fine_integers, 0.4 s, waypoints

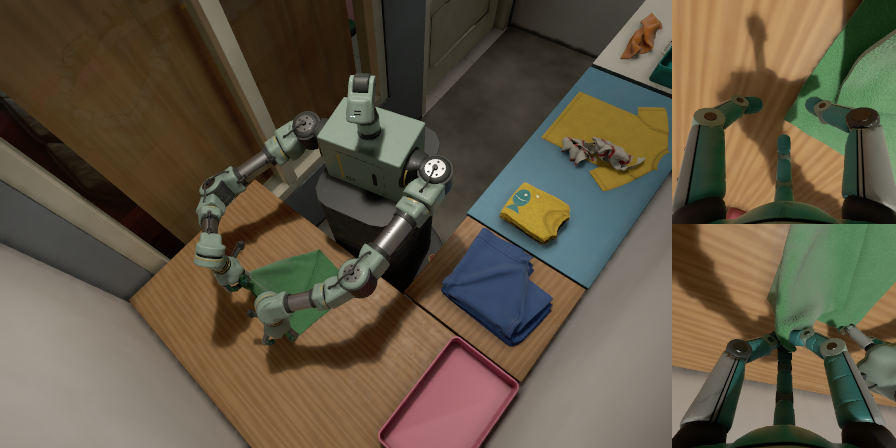R 549 -239 967, 0 0 -100, 42 91 0, 6, tips 0 -9 148, 11 7 147, -9 6 148. L 621 -68 837, 16 -5 -99, -75 -66 -9, 56, tips 0 36 147, 31 -18 147, -31 -18 146. Base. Camera 674 439 2204, -32 -35 -88, -50 85 -16
54939,-23946,96735,6774,30674,53,607,0,-868,14751,1114,740,14689,-903,637,14751,62071,-6794,83684,-28314,12944,-2615,5600,0,3602,14655,3123,-1796,14659,-3115,-1797,14641,0,0,0

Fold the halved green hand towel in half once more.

54926,-23963,96734,6760,30674,29,3377,0,2104,12674,-2181,-1268,11889,2445,-1367,11704,61998,-7189,82333,-28467,12618,-2711,5589,0,3611,14653,3172,-1854,14653,-3163,-1855,14634,11,2,-2
